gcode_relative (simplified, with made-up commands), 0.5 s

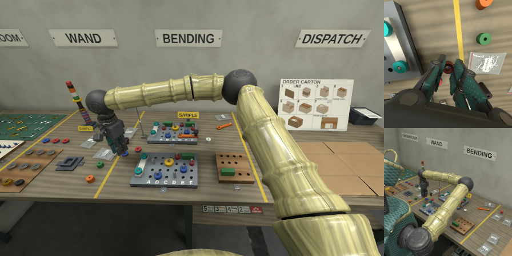R 645 239 859, 1 1 -100, 59 80 1, 20. Base. Head -9 37. Camera 137 -13 1325, 79 -12 -60, -15 -99 0

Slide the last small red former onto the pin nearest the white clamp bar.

G91 G1 X-31.5 Y-73.6 Z24.3 A0.4 B0.2 C-33.0 S0.0
